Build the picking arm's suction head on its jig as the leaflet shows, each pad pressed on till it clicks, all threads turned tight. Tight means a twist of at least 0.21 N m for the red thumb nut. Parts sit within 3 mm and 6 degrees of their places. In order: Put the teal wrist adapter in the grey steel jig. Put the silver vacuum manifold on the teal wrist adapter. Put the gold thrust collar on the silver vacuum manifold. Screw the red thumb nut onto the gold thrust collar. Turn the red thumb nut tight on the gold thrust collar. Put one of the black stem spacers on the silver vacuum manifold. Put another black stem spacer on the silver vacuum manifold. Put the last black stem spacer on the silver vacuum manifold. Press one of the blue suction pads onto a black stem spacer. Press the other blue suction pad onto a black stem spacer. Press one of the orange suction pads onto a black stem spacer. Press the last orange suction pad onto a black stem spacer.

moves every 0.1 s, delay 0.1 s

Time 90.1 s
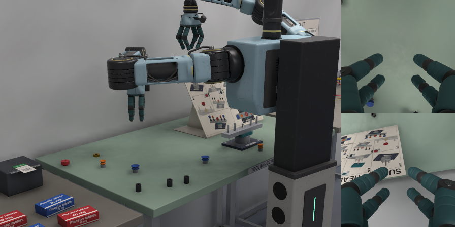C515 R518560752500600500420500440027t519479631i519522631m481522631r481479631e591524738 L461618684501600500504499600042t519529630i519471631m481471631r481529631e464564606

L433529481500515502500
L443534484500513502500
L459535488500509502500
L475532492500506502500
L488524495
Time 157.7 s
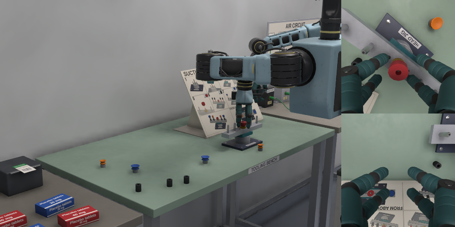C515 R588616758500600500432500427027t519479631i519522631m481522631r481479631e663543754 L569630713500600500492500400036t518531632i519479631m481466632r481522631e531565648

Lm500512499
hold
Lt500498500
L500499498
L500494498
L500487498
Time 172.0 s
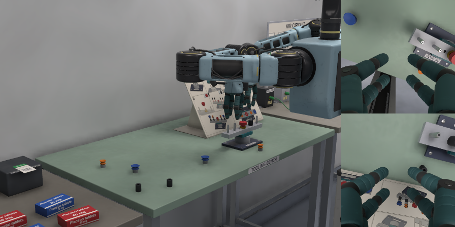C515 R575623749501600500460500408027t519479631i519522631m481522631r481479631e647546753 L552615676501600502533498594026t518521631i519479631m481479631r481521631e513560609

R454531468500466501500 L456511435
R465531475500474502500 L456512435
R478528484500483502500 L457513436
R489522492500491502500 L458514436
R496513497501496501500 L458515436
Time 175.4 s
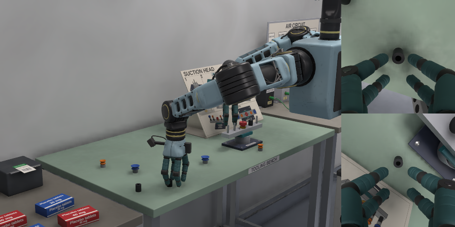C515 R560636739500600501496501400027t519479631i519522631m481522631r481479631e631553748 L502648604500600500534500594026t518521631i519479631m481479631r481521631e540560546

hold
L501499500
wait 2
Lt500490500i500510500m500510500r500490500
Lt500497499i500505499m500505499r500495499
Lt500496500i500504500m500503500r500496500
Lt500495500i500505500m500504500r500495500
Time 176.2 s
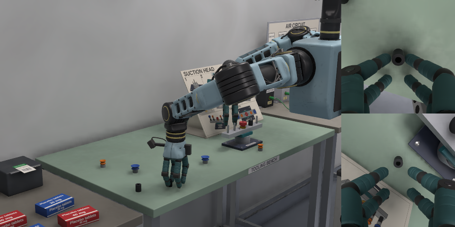C515 R560636739500600500496500400027t519479631i519522631m481522631r481479631e631553748 L502648604500600500534500594016t518516631i519484631m481485631r481516631e540560546

Lt500496500i500504500r500496500
Lt501500500i500499500r500496500
Lt500498499i500505498m500502499r500498499
Lt500494497i500510496m500506497r500494497
Lt500494498
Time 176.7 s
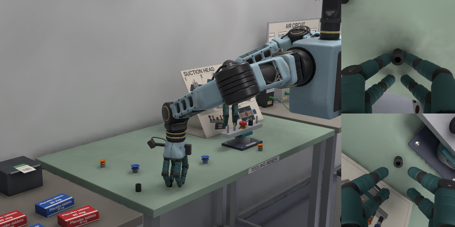C515 R560636739500600500496500400027t519479631i519522631m481522631r481479631e631553748 L502648604500600500534500594014t519515631i519485631m481488630r481511630e540560546

Lt500494498i500509497r500495498
L501496500
L501490500
L504485504
L509482511
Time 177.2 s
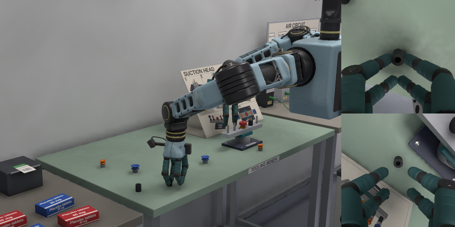C515 R560636739500600500496500400027t519479631i519522631m481522631r481479631e631553748 L502646604500600500534500594012t519514631i519485631m481492628r481507628e541560546

L517481524
L524480536
L531480547
L536480554500501499500
L539480558
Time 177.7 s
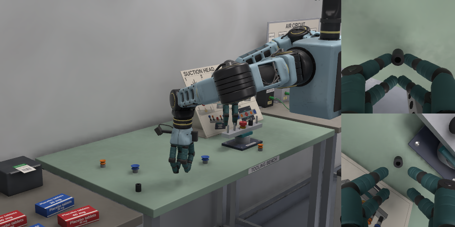C515 R560636739500600501496501400027t519479631i519522631m481522631r481479631e631553748 L510638617500600500534500594012t519514631i519485631m481492628r481507628e535561550

L541481560
L541482560500501500500e462506548
L542482560e463502556
L541482560e466501563
L541483560501501500500e471501567
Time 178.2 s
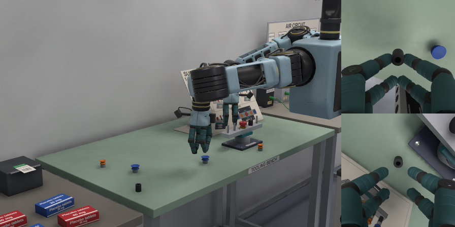C515 R560636739500600501496501400027t519479631i519522631m481522631r481479631e631553748 L526631643500600499535501594012t519514631i519485631m481492628r481507628e520563571

L541483560501501499500e477500572
L542483561501501499500e483500574
L542483561e491499579
L542484561501501500500
L541484560501501500500
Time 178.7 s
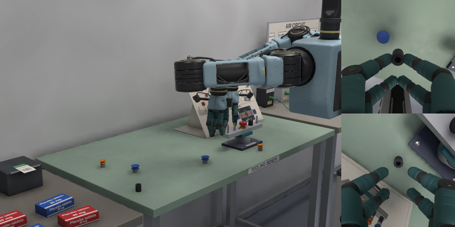C515 R560636739500600501496501400027t519479631i519522631m481522631r481479631e631553748 L543624669500600499536501593012t519514631i519485631m481492628r481507628e513563603

L541484560
L539485558501501499500
L536486553
L530488544
L523491534
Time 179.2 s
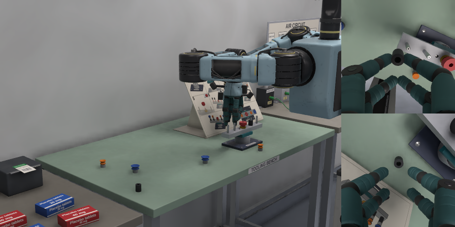C515 R560636739500600500496500400027t519479631i519522631m481522631r481479631e631553748 L559618694500600499538501593012t519514631i519485631m481492628r481507628e519561631

L515494522
L508497512
L503498504501501500500
hold
hold
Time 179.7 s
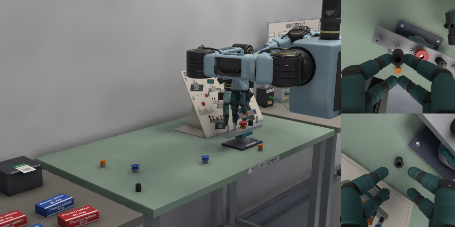C515 R560636739500600500496500400027t519479631i519522631m481522631r481479631e631553748 L564616701500600499538500592012t519514631i519485631m481492628r481507628e523561637

L500500499501500500500
hold
hold
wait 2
L500500498
L499500497
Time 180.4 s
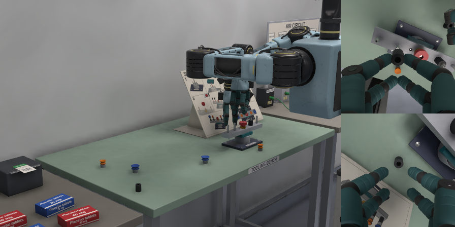C515 R560636739500600500496500400027t519479631i519522631m481522631r481479631e631553748 L564616701500600500538500592012t519514631i519485631m481492628r481507628e523561637

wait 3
Li501509497
hold
L501501499i501509497
L502508499i501509497
L503516500i501509497
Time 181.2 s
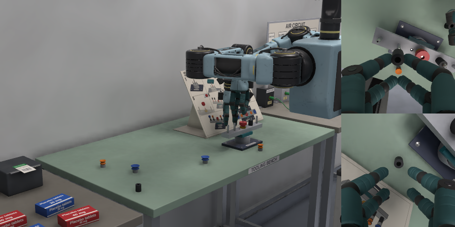C515 R560636739500600500496500400027t519479631i519522631m481522631r481479631e631553748 L564616701500600500538500592012t519514631i519485631m481492628r481507628e522561637

L503521500i501509497
L502521499i501509497
L501518499i501509497
L501516498i501509497
L501515499i501509497
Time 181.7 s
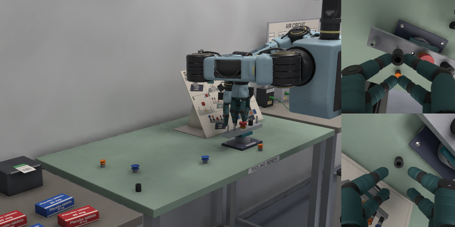C515 R560636739500600500496500400027t519479631i519522631m481522631r481479631e631553748 L564624701500600500538500592012t519514631i519485631m481492628r481507628e523565637

L501514499i501509497
L501514499i502509497
L500513499i502509497
L500509499t500495499i502509497
Li502509497
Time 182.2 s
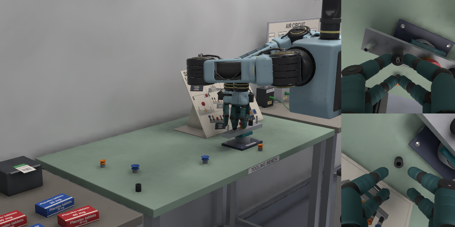C515 R560636739500600500496500400027t519479631i519522631m481522631r481479631e631553748 L565630701500600500539500592012t519514631i519485631m481492628r481507628e523568637

Li502509497
Li502509497
Li502509497
Li502509497
Lt500497499i501505499m500501500
Lt500499500i500499500m500499500r500499500
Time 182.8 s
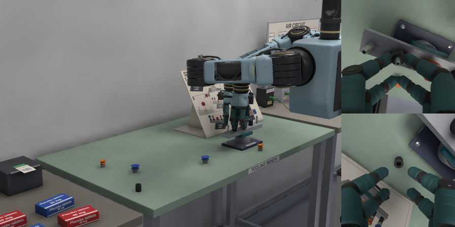C515 R560636739500600500496500400027t519479631i519522631m481522631r481479631e631553748 L564631701500600500538500592012t519514631i519485631m481492628r481507628e523568637

Lt500502500i500498500m500498500r500502500
Lt500505500i500496500m500496500r500505500
Lt500508500i500493500m500492501r500510501
Li500494500m500490502r500511502
Lt500503500i500497500m500491502r500510502
hold
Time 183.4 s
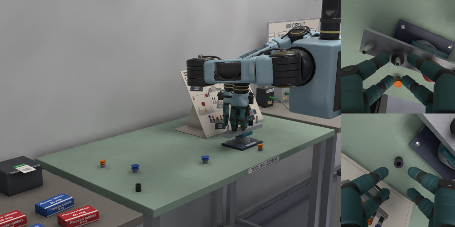C515 R560636739500600500496500400027t519479631i519522631m481522631r481479631e631553748 L564631701500600500538500592027t519522631i519478631m481484630r481516630e523568637

L501496499m500496501r500504501
L501491499
L500481498
L498472496
L492464488
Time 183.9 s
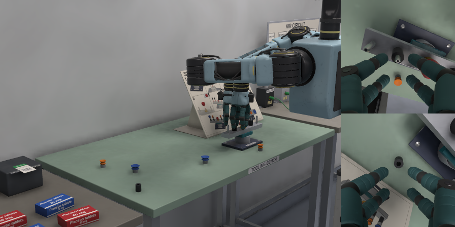C515 R560636739500600500496500400027t519479631i519522631m481522631r481479631e631553748 L564627701500600500538500592027t519522631i519478631m481479631r481521631e523566637

L482461476
L470465462
L460474451499499500500e477486445
L455484444
L452492441
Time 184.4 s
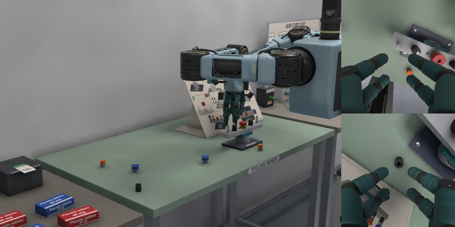C515 R560636739500600500496500400027t519479631i519522631m481522631r481479631e631553748 L554614688500600501538499593027t519522631i519478631m481479631r481521631e515559619

L452498439499499500500
L452503439
L453506439
L453508440
L453510440499499501500
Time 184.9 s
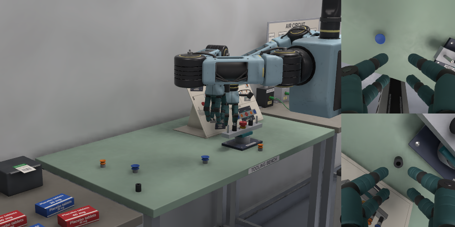C515 R560636739500600500496500400027t519479631i519522631m481522631r481479631e631553748 L534613663501600501537499593027t519522631i519478631m481479631r481521631e514560585

L453511440
L453513440
L453514441
L453515441
L453515441499499501500
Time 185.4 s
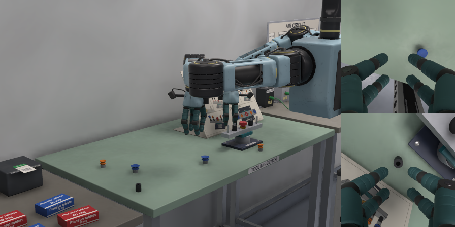C515 R560636739500600500496500400027t519479631i519522631m481522631r481479631e631553748 L514619638501600501536499593027t519522631i519478631m481479631r481521631e526560560

L453516441e526499469
L454517441499499501500e522500476
L454519442499499501500e518501482
L454520442e513500487
L457521445499499501500e508500492
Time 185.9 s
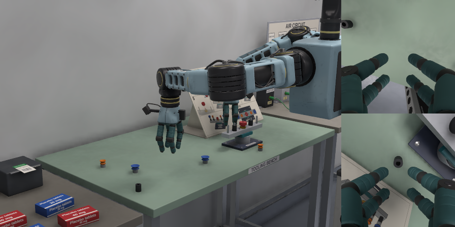C515 R560636739500600501496501400027t519479631i519522631m481522631r481479631e631553748 L494626614501600501535499594027t519522631i519478631m481479631r481521631e536560549

L461521450e504501496
L469520459e500501499
L477519470e497501501
L486514481e497501502
L494508491e497501502
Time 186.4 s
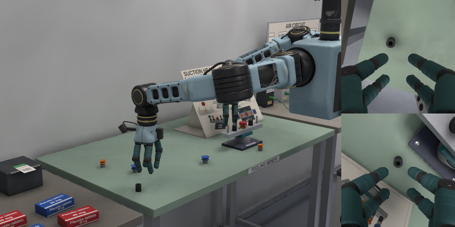C515 R560636739500600501496501400027t519479631i519522631m481522631r481479631e631553748 L480635596501600501534499594027t519522631i519478631m481479631r481521631e537560549

L499503496e498501501
L501500499e498500500
Le498500501
hold
hold
hold
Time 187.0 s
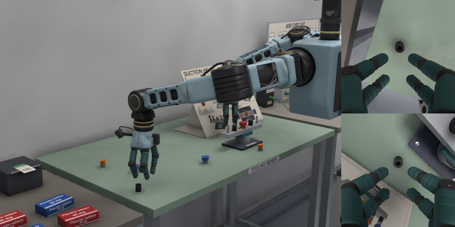C515 R560636739500600500496500400027t519479631i519522631m481522631r481479631e631553748 L478636594500600500534500594027t519522631i519478631m481479631r481521631e537560549

L502499501
L503499502
hold
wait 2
L501508500
L500517500
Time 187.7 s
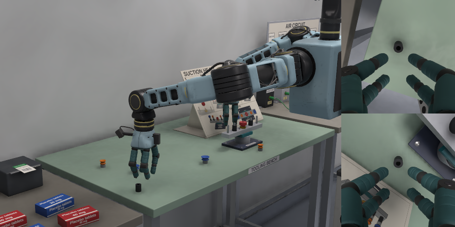C515 R560636739500600500496500400027t519479631i519522631m481522631r481479631e631553748 L479636594500600500534500594027t519522631i519478631m481479631r481521631e537560549

L500523500
L500524500
L501521501
L501517500
L501510500
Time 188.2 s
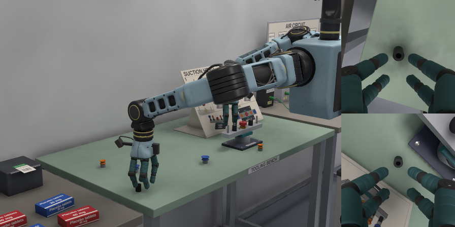C515 R560636739500600500496501400027t519479631i519522631m481522631r481479631e631553748 L478646595500600500534500594027t519522631i519478631m481479631r481521631e534561551

hold
hold
L502499500
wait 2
Lt500494500i500511500m500510500r500490500
hold
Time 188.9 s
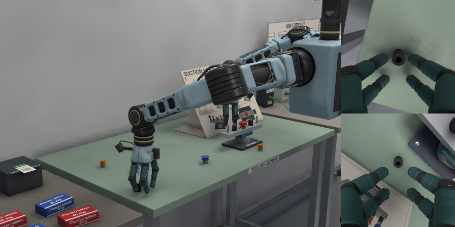C515 R560636739500600500496500400027t519479631i519522631m481522631r481479631e631553748 L478648595500600500534500594027t519522631i519478631m481479631r481521631e534561552

Lt500494500i500506500m500505500r500495500
Lt500494500i500504500m500504500r500496500
Lt500497499i500505498m500503499r500497499
Lt500495498i500510496m500508497r500492497
Li500511495
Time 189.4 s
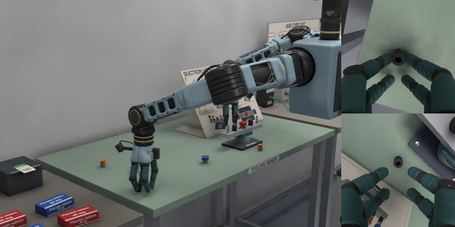C515 R560636739500600500496500400027t519479631i519522631m481522631r481479631e631553748 L478648595500600500534500594013t519515632i519486632m481488631r481512631e534561551

Lt500494498i500512496m500507498r500493498
L501496500i500511497m500504499r500496499
L501490500t500493498i500510497
L505484505
L513481514500499500500
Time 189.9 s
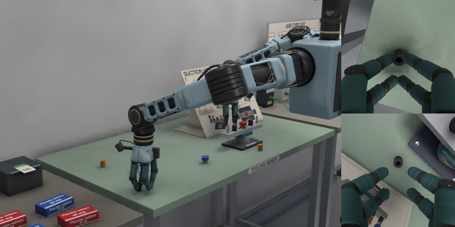C515 R560636739500600500496500400027t519479631i519522631m481522631r481479631e631553748 L478646595500600500534500594012t519515631i519487632m481493629r481507629e534561551

L523480527
L533479539
L541479549500499500500
L546479556
L549481560
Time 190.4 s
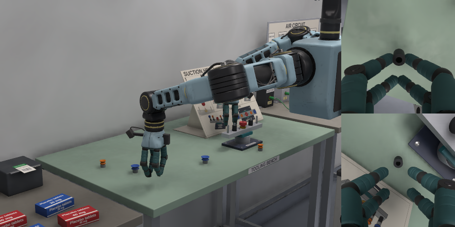C515 R560636739500600500496500400027t519479631i519522631m481522631r481479631e631553748 L489638609499600500533500594012t519515631i519487632m481493629r481507629e534560551

L550482561500499499500
L551482561
L551482561e472504534
L551483561501499499500e470502543
L551484561e470501550
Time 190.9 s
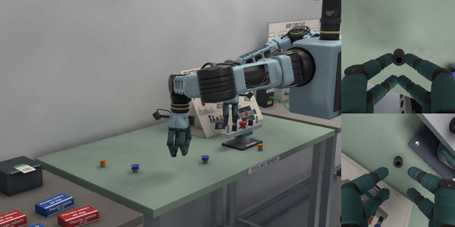C515 R560636739500600501496501400027t519479631i519522631m481522631r481479631e630553748 L510630635499600500532501595012t519515631i519487632m481493629r481507629e524562563

L551484561e471501557
L551484561500499500500e473499565
L551484561e478498570
L551484561
L552484562501499499500
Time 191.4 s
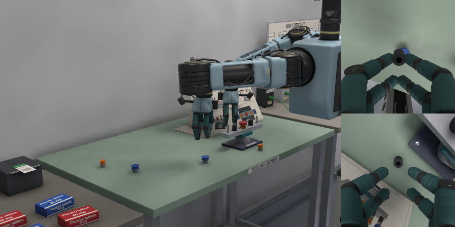C515 R560636739500600501496501400027t519479631i519522631m481522631r481479631e631553748 L530624661499600499530501595012t519515631i519487632m481493629r481507629e513562590

L552485561501499499500
L550485559
L546486555501499499500
L540488547
L531490537501499500500
